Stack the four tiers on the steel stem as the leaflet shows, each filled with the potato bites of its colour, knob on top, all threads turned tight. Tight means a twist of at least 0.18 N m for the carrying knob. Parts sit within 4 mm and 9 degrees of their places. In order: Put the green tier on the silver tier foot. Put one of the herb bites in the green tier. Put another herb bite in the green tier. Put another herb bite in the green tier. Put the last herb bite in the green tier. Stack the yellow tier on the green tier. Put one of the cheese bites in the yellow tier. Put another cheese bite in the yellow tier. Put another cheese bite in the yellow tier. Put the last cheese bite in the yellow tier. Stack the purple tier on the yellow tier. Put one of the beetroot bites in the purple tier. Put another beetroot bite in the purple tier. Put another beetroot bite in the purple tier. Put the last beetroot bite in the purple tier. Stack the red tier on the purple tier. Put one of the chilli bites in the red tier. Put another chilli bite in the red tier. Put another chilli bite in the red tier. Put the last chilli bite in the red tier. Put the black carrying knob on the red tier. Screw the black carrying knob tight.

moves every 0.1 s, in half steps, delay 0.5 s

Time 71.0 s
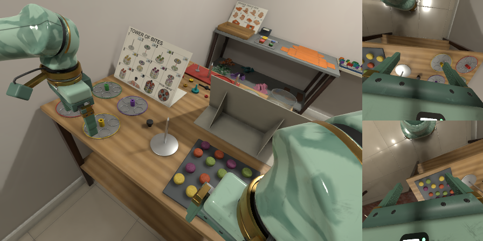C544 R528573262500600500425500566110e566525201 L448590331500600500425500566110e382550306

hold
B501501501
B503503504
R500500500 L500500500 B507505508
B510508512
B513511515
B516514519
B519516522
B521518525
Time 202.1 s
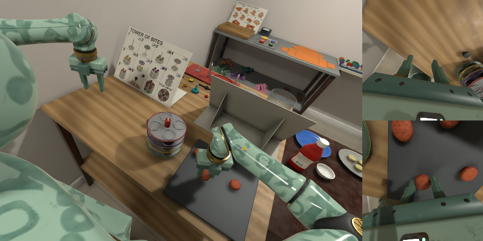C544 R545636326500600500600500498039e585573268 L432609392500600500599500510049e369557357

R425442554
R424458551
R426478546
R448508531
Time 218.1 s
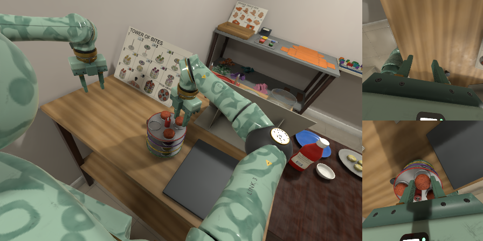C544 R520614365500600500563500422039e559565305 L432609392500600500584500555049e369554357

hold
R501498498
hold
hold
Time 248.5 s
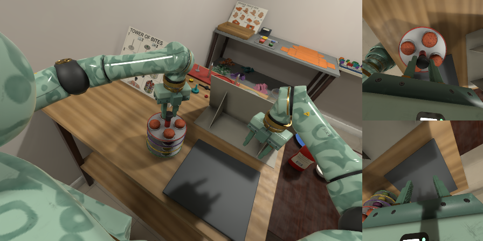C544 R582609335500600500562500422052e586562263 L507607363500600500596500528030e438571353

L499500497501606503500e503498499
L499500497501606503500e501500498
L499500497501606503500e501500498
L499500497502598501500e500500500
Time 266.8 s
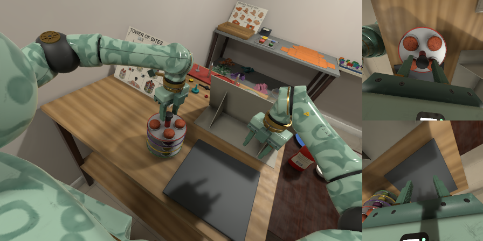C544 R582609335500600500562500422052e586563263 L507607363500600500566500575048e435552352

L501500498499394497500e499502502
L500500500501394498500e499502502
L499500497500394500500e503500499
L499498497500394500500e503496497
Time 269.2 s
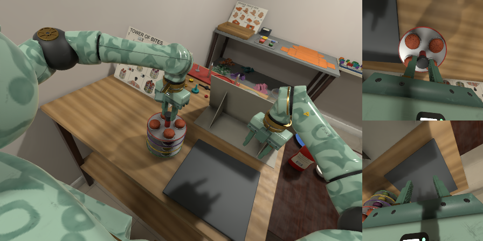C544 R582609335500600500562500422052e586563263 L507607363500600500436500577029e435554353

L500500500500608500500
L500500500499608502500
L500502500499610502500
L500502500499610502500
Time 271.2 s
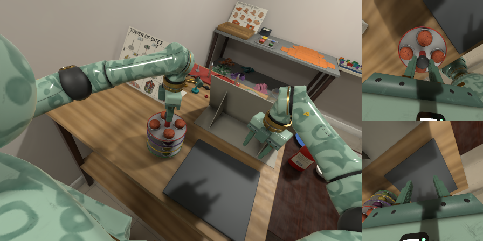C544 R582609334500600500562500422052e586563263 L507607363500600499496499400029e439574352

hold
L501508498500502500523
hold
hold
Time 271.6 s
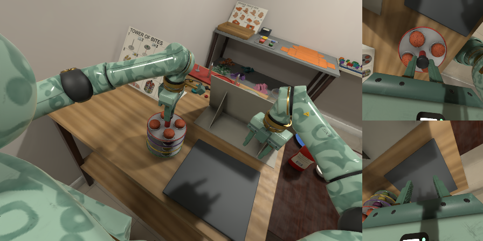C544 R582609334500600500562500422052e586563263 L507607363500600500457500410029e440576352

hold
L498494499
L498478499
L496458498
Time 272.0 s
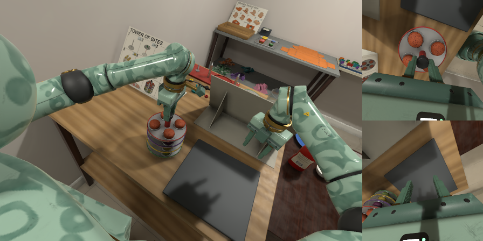C544 R582609334500600500562500422052e586563263 L507608363500600500455500411041e440576352

L477438492
L453428483
L423448476501500498500e416446539
L400474468
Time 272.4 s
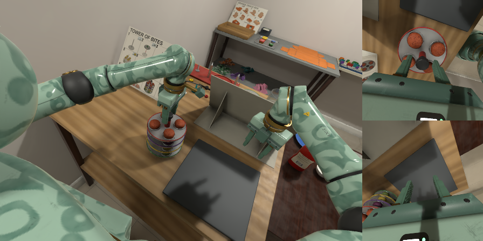C544 R582609334500600500562500422052e586563263 L507608363500600500454500411052e440577352

L389488463497500501500
L391490464
L395492465e397470514
L399492465e403470506
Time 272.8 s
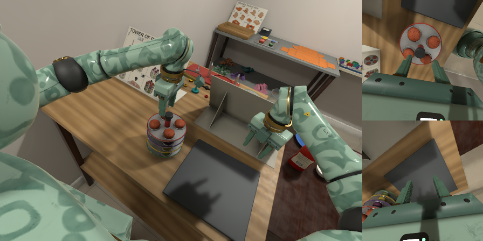C544 R582609335500600500562500422052e586563263 L501595361500600501454501411052e430564357

L418494472e420480501
L443496481e448488498
L470498489e477494498
hold
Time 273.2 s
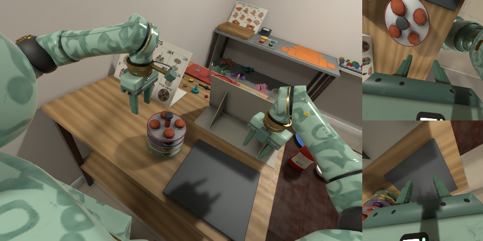C544 R582609335500600500562500422052e586563263 L480592354501600501454501411052e413561362

hold
hold
hold
hold
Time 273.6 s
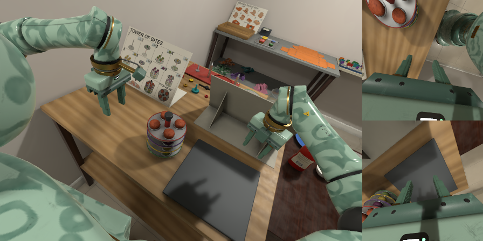C544 R582609335500600500562500422052e586563263 L462591348501600501454501411052e395557363

L498498499
hold
hold
hold
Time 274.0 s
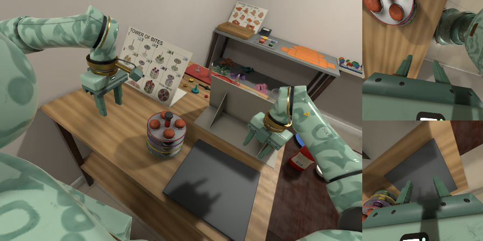C544 R582609335500600500562500422052e586563263 L462591348500600500454500411052e395557363

hold
hold
hold
hold
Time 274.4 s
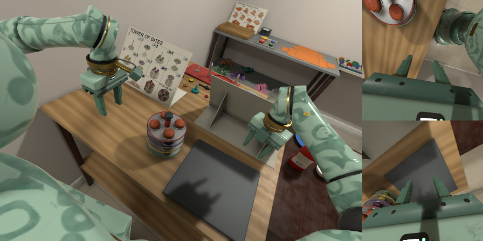C544 R582609335500600500562500422052e586563263 L462591348500600500454500411052e395557363

hold
hold
hold
hold
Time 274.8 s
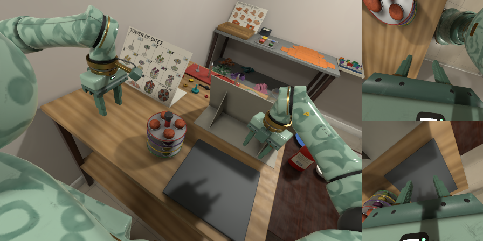C544 R582609335500600500562500422052e586563263 L462591348500600500454500411052e395557363

done
